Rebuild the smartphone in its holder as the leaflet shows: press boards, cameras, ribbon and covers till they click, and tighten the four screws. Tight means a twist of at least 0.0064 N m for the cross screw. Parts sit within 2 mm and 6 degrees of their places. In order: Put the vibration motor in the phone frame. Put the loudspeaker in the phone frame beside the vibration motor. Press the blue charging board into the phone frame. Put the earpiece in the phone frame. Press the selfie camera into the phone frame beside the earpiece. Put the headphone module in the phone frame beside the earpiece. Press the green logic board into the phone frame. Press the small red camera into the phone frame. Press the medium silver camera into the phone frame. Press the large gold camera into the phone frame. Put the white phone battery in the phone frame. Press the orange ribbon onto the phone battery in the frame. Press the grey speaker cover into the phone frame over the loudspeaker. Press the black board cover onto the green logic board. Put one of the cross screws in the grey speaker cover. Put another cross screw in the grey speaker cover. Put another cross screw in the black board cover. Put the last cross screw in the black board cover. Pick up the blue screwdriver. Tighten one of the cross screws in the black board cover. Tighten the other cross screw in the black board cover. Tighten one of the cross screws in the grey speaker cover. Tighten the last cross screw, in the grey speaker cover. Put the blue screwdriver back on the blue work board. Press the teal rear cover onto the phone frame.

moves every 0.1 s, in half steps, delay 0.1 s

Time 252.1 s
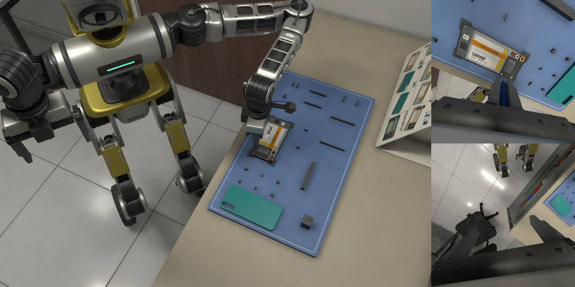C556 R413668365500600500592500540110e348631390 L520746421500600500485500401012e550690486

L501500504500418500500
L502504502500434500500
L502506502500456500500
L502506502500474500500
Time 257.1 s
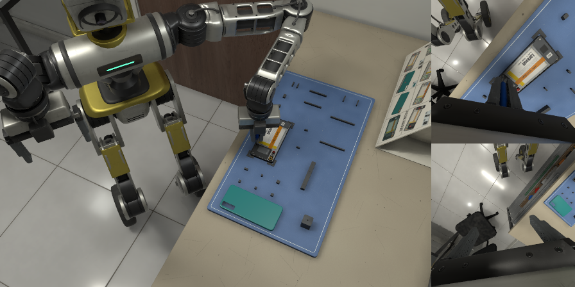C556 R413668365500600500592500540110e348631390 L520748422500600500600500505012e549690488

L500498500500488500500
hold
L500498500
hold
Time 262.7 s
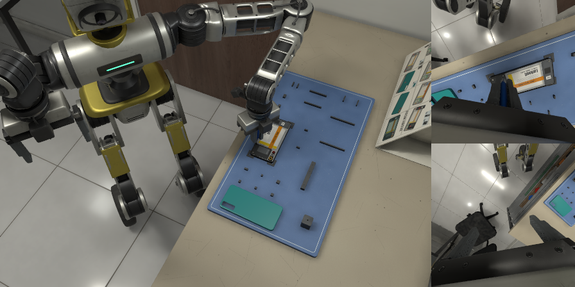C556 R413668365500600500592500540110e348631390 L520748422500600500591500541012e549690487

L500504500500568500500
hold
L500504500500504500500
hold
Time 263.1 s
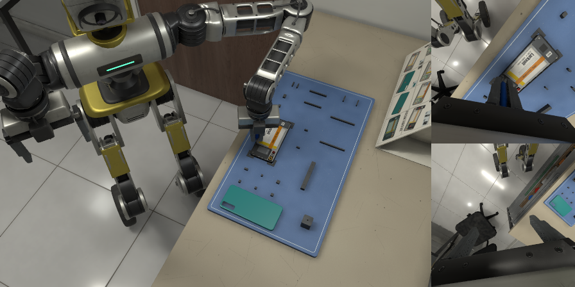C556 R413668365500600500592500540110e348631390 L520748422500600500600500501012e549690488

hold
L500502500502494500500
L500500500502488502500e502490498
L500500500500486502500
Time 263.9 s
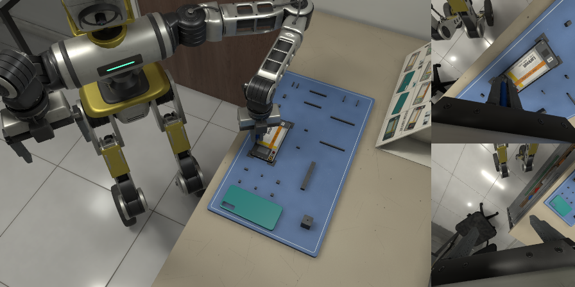C556 R413668365500600500592500540110e348631390 L520748422500600500599500512012e549689488

hold
L500496500
L500494500500492500500
L500498500500452500500
L500500500500410500500
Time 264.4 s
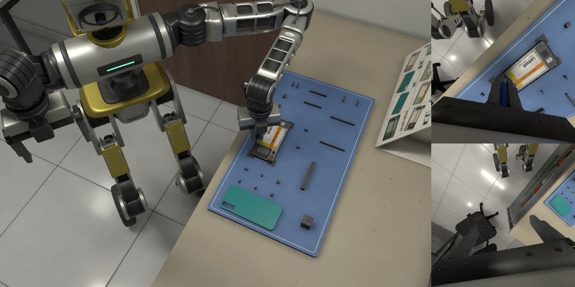C556 R413668365500600500592500540110e348631390 L520747422500600500599500515012e549689488

L500500500500392500500
L500500500500388500500
L500500500500388500500
L500500500500388500500
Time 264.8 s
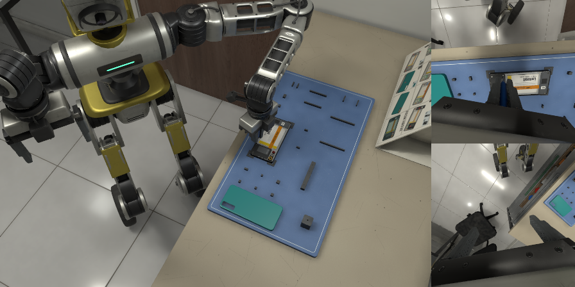C556 R413668365500600500592500540110e348631390 L520747422500600500561500580012e549689488

L500500500500388500500
L500500500500388500500
L500500500500388500500
L500500500500388500500
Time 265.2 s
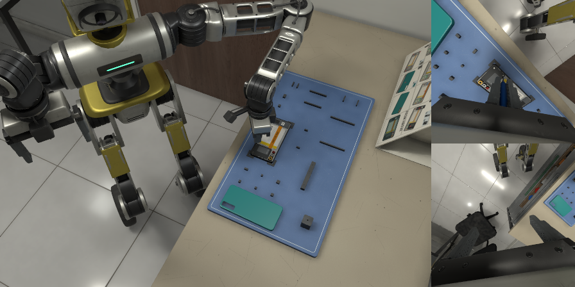C556 R413668365500600500592500540110e348631390 L520747422500600500479500598012e549690488

L500500500500388500500e501494496
L498500500500388500500
L500500498500388500500
L500502500500388500500
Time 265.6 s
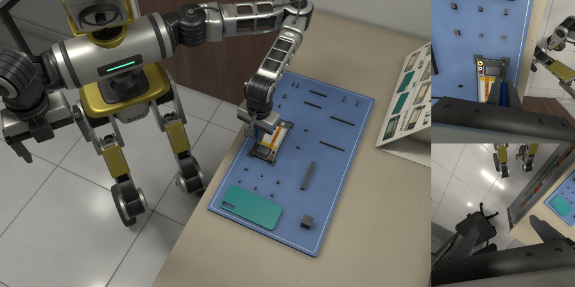C556 R413668365500600500592500540110e348631390 L520747422500600500412500548012e549689488

L500500500500386500500
L500500500500388500500
L500500500500388500500
L500500500500388500500
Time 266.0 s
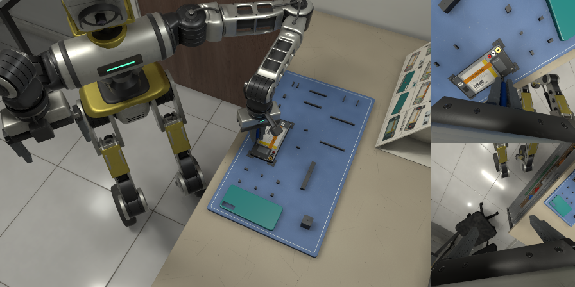C556 R413668365500600500592500540110e348631390 L520747422500600500407500464012e549690488

L500500500500388500500
L500500500500388500500
L500500500500388500500e501494496
L500500500500388500500
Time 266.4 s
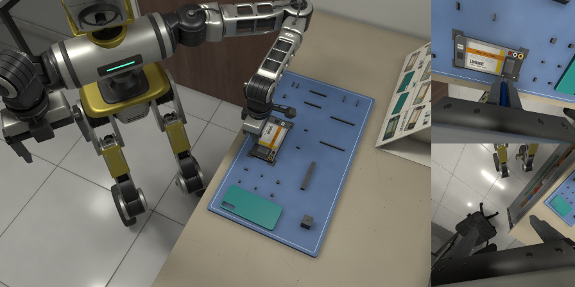C556 R413668365500600500592500540110e348631390 L520747422500600500467500406012e549690488

L500498500500388500500
L500500502502394500500
L500506502500434500500
L500510500500486500500
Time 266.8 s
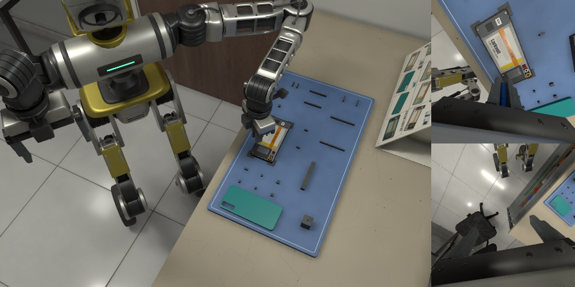C556 R413668365500600500592500540110e348631390 L520747422500600500548500412012e549690487

L500506500500546500500
L500506500500594500500
L500506500500614500500
L500506500502618500500
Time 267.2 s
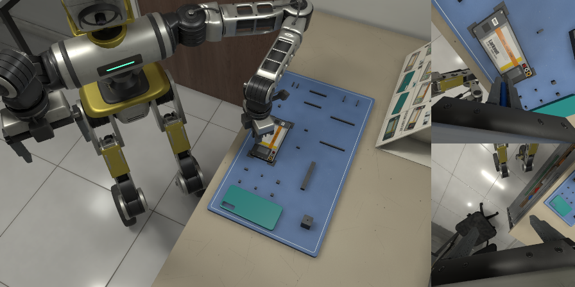C556 R413668365500600500592500540110e348631390 L520748422500600500524500403012e549690488

L500506500502618500500
L500506500500618502500e501494504
L500506500500616502500
L500506500500616500500
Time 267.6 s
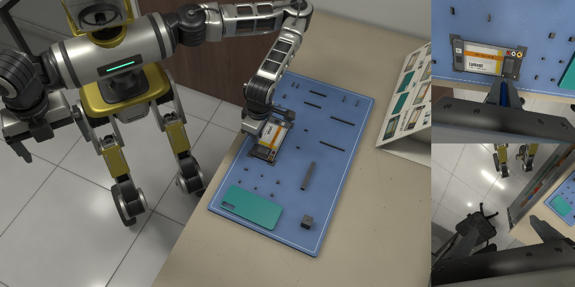C556 R413668365500600500592500540110e348631390 L520748422500600500440500420012e549690488

L500506500500618500500
L500506500500618500500
L500506500500618500500
L498506500500618500500
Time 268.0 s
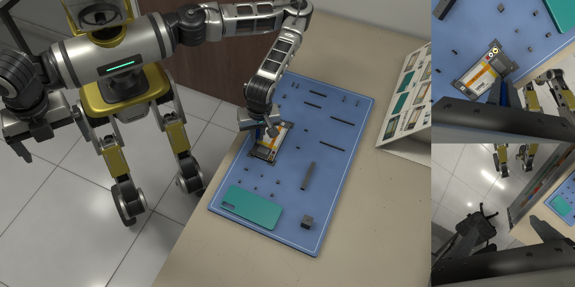C556 R413668365500600500592500540110e348631390 L520748422500600500400500496012e549690487

L500506500500618502500
L500506500500618502500
L500506500500616500500e500496498
L500506500500616500500
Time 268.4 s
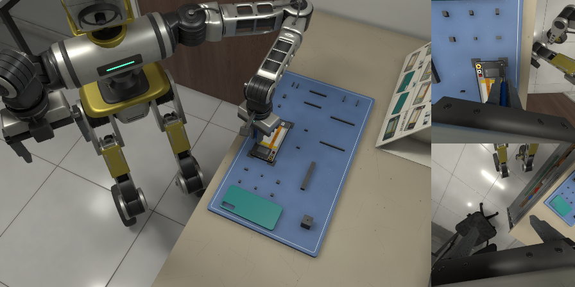C556 R413668365500600500592500540110e348631390 L520748422500600500434500575012e549690488

L500504500500618500500
L500504500500618500500
L500506500500618500500
L500504500502618500500
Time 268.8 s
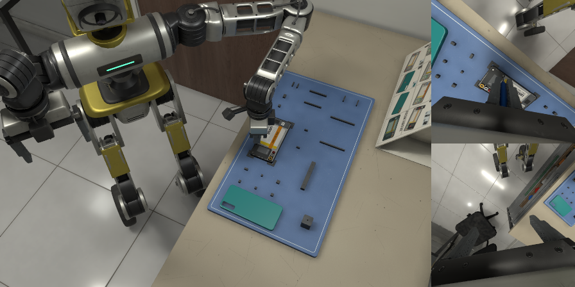C556 R413668365500600500592500540110e348631390 L520748422500600500515500599012e549690488

L500504500502618500500
L500506500500616500500e502492500
L500504500500616500500
L500504500500610500500
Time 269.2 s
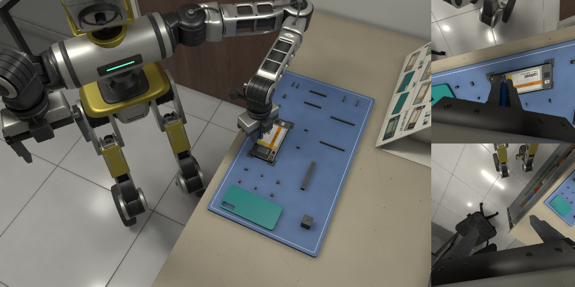C556 R413668365500600500592500540110e348631390 L520748422500600500586500551012e549689488

L500504500500568502500
L500504500500524500500
hold
hold
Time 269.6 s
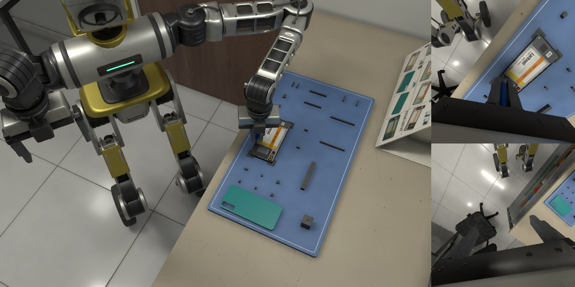C556 R413668365500600500592500540110e348631390 L520748422500600500600500501012e549689488

hold
L500500500
L500496500500492502500
L500494500500452502500
L500496500500408500500
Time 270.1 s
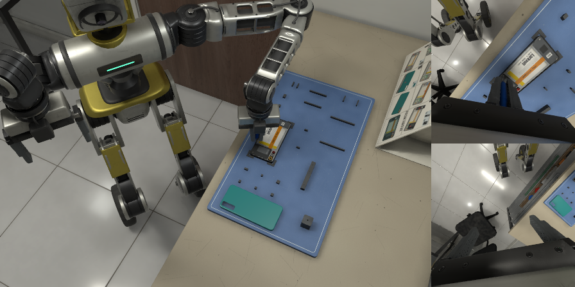C556 R413668365500600500592500540110e348631390 L520747422500600500600500508012e549689488

L500500500500388500500
L500500500500384500500
L500500500500384500500
L500500500500386500500
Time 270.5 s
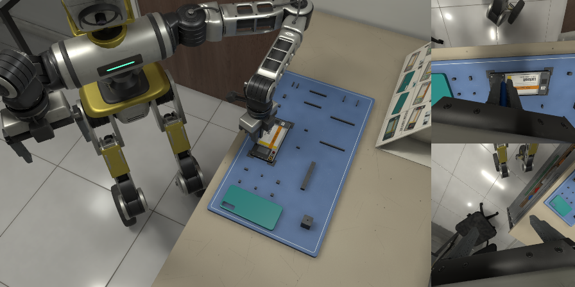C556 R413668365500600500592500540110e348631390 L520747422500600500560500580012e549689488

L500500500500386500500
L500500498500386500500
L500500500500386500500e501494496
L500500500500384500500
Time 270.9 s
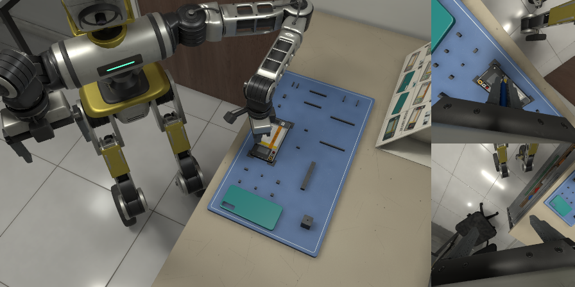C556 R413668365500600500592500540110e348631390 L520747422500600500477500597012e549690488

L500500500500384500500
L500500500500386500500
L500500500500386500500
L500500500500384500500
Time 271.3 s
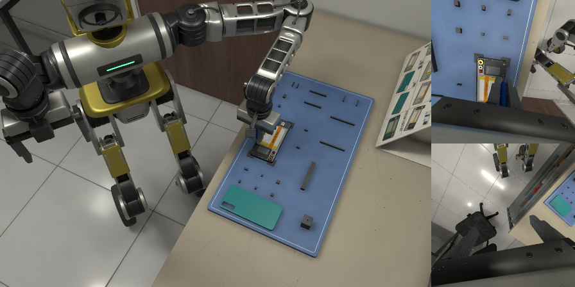C556 R413668365500600500592500540110e348631390 L520747422500600500410500544012e549689487

L500500500500384500500
L500500500500386500500
L500500500500386500500
L500500500500384500500
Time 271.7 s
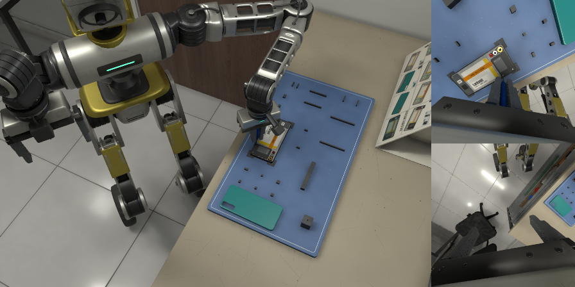C556 R413668365500600500592500540110e348631390 L520747422500600500409500458012e549690488

L500500500500384500500e502492500
L500500500500386498500
L500498500500386498500
L500500500500386500500
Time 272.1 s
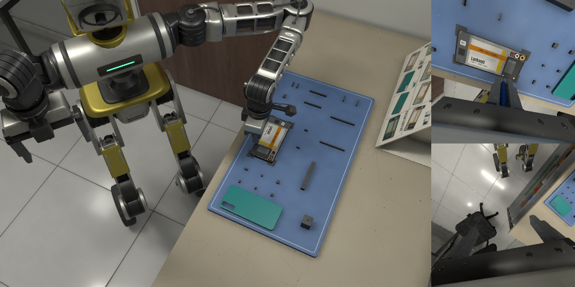C556 R413668365500600500592500540110e348631390 L520747422500600500475500403012e549689487

L500500500500384500500
L500502500500392500500
L500506500500434500500
L500508502500486500500
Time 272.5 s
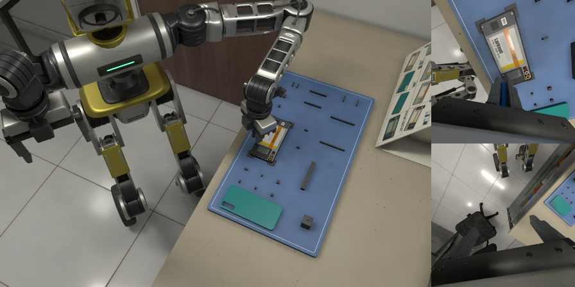C556 R413668365500600500592500540110e348631390 L520747422500600500553500415012e549690487

L500506502500546500500
L500506502500594500500
L500506502502614500500
L500506500502616500500
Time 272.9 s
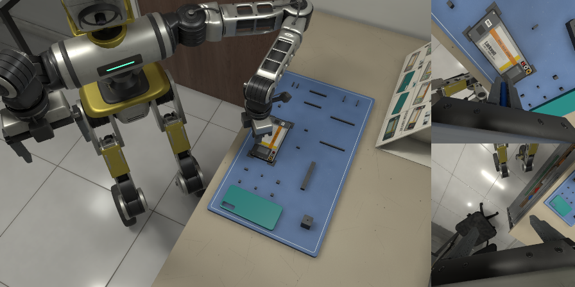C556 R413668365500600500592500540110e348631390 L520748422501600499513499401012e549690488

L500506500502616500500e502494498
L500506502500618500500
L500506502500618500500
L500506500502618500500
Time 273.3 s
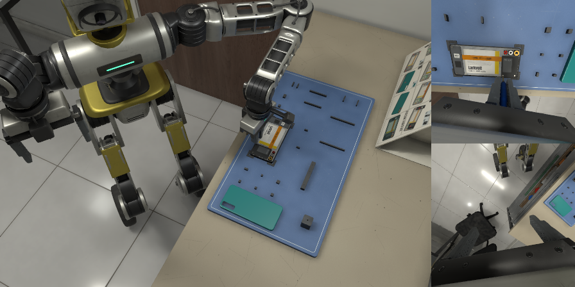C556 R413668365500600500592500540110e348631390 L520748422501600500431500427012e549689488

L500506500502618500500
L500506500500616502500
L500506500500616502500
L500506500500618500500
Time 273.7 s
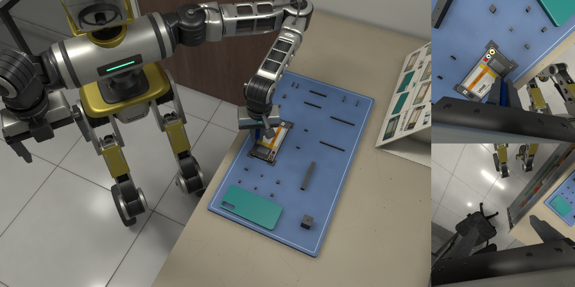C556 R413668365500600500592500540110e348631390 L520748422500600500400500506012e549690488

L500506500500618500500
L500506500500618500500
L500506500500618500500e500496498
L500506500500618500500
